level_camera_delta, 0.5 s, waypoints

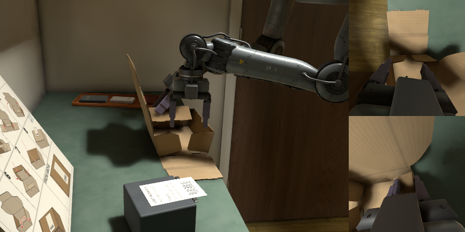R -46 364 1113, -64 74 -22, -23 10 97, 40. L 48 338 918, -2 100 -4, -100 -2 0, 80. Base. Camera 1242, 1 33 94, 100 -2 0

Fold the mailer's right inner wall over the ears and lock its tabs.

R500501500500500500499 L494516499505477499503 B500500500
